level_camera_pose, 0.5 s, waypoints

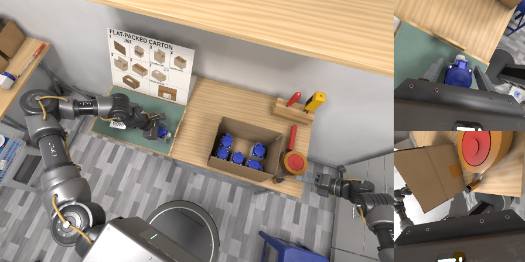R 431 918 116, -70 64 31, 58 77 -27, 0. L -151 982 336, 45 89 -2, -5 0 -100, 72. Base. Camera 1046, 1 94 33, 100 -1 0
R608729279430564531558577473000 L462745334545589498495500400072 B500500500

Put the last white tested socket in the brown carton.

R608730279430564531558577473000 L462746334545589498496500400032
